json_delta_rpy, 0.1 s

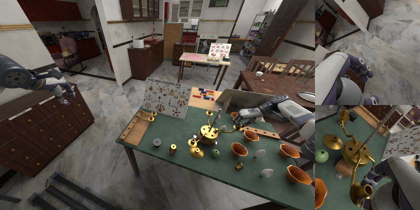R 564 -522 949, -2 7 -100, 28 96 7, 16, tips 14 30 124, 23 62 126, 7 61 126, -10 43 56, -22 42 51. L 539 421 1178, 9 1 -100, -98 -18 -9, 34, tips 15 -22 124, 24 -71 125, 7 -71 126, -10 -40 66, -21 -39 59. Base. Head 0 40. Camera 136 0 1477, 77 0 -64, 0 -100 0

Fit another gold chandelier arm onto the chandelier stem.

{"right": {"position": {"x": 1.2, "y": 0.0, "z": -0.7}, "grip": 0.01}}
